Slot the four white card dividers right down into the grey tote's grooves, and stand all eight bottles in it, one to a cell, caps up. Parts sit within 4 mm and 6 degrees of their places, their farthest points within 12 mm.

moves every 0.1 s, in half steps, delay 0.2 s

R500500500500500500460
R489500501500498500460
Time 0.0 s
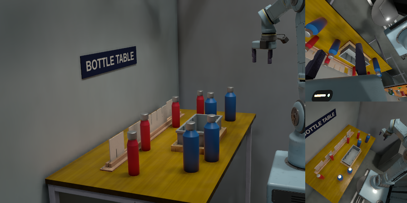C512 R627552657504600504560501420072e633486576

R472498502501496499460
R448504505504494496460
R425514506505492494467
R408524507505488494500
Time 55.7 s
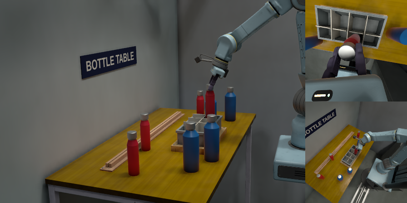C512 R557577633458591502504500600031e639485606

R501570499
R500560500
R501540501
R501524501500500500510
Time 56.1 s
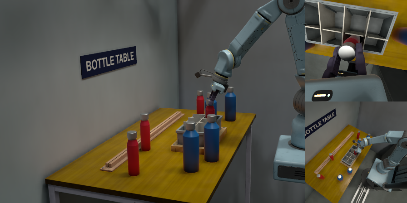C512 R557591633459591502504500600031e630487605

R500508500500500500508
hold
hold
hold
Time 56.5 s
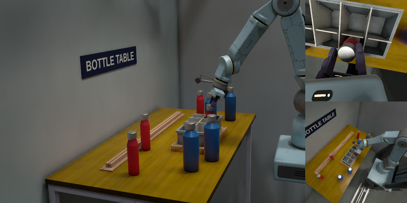C512 R557595633459591502504500600039e625488606

hold
R500498503
R500490506
R500462508
R502436513499500501507
R508432542500502500500
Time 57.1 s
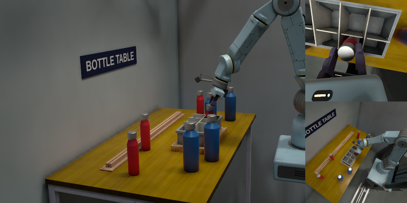C512 R557592634459591502504500600039e628487606

R513442576500504500500
R515460597500506500500
R518474602500506500500
R517484604501506499500
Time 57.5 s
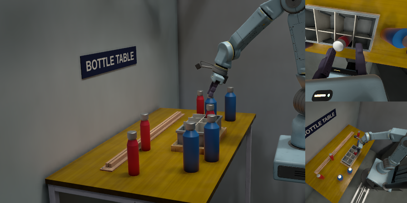C512 R560580648458591502507501600046e634486608

R516490605501506499500
R517498598500506500500
R515506588500506500500
R509514562
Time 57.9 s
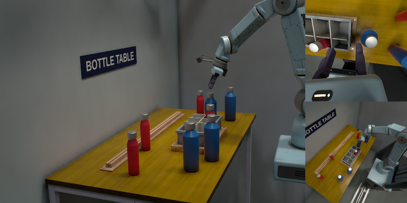C512 R563577670459591504511501599046e627488614

R505518534501502499500
R504514514
hold
R500500500
